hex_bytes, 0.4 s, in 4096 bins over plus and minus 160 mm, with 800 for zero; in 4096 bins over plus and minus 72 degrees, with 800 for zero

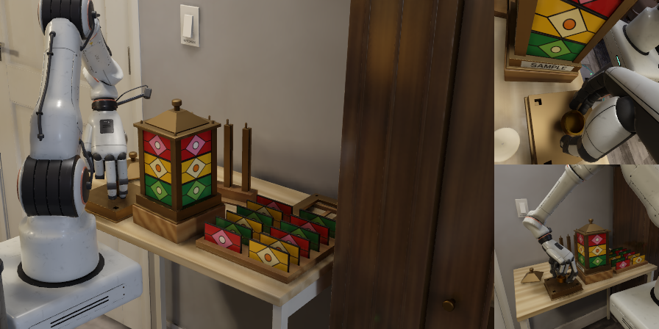R -327 791 1793, -3 99 15, 17 16 -97, 55, tips 22 28 177, 34 103 178, 8 105 178, -14 59 82, -31 58 74. Base. Camera 850, 1 38 93, 100 -1 0

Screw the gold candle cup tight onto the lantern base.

7FC7F280980D76240892880080080080080080080D7FB8008027E886E8037EA84B800800800
